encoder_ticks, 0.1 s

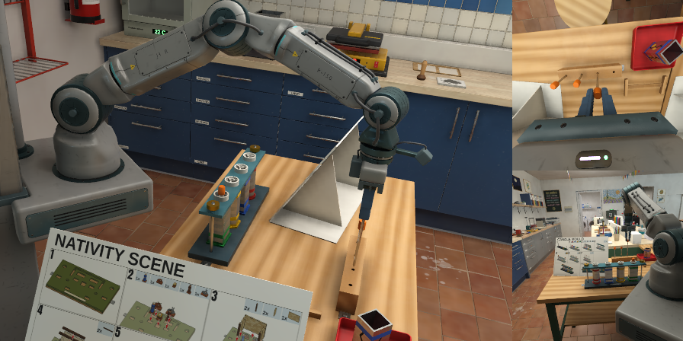R joints 37 54 -30 63 26 69 -15, 465 -516 208, 1 0 -100, -77 -64 -1, 15. Torso joints 576. Base. Camera -243 -1072 714, 54 71 -45, 82 -57 8
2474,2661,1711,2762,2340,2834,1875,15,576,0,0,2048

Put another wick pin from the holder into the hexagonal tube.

2440,2595,1702,2845,2326,2820,1877,10,576,0,0,2048
